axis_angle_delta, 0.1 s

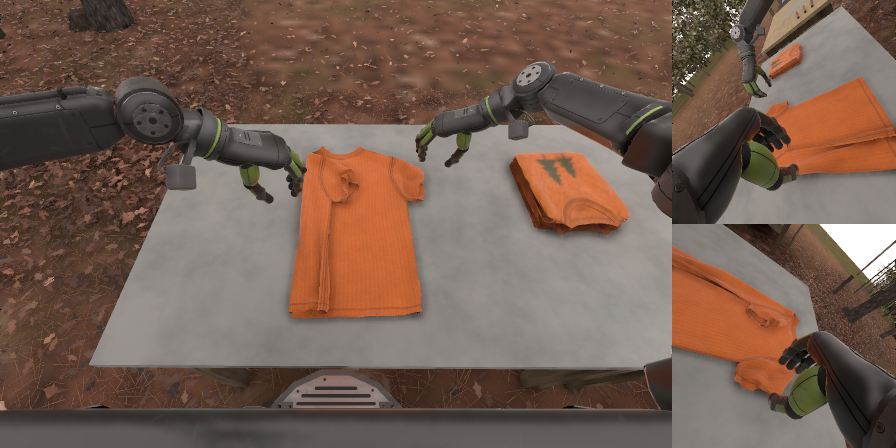R 606 -232 107, 2 9 -100, 31 95 9, 44, tips 14 17 124, 21 76 125, 4 76 125, -13 76 121, -28 78 110. L 433 98 185, 4 -12 -99, -33 94 -13, 30, tips 15 -24 125, 21 -69 125, 4 -69 125, -12 -70 122, -28 -73 109. Base. Head 0 55. Camera 95 0 572, 57 0 -82, 0 -100 0

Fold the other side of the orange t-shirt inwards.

right position: 0.1 0.1 -0.6; rotation: -0.68 0.08 0.72 0.8; thumb: 0.0 0.0 0.0; index: 0.0 0.0 0.0; middle: 0.0 0.0 0.0; ring: 0.0 -0.1 0.0; little: 0.0 0.0 0.0
left position: -1.3 -2.5 -0.9; rotation: 0.70 0.00 -0.71 1.5; gripper: 3.0; thumb: 0.0 0.0 0.0; index: 0.0 -0.1 0.0; middle: 0.0 -0.1 0.0; ring: 0.0 0.0 0.0; little: 0.0 0.0 0.0
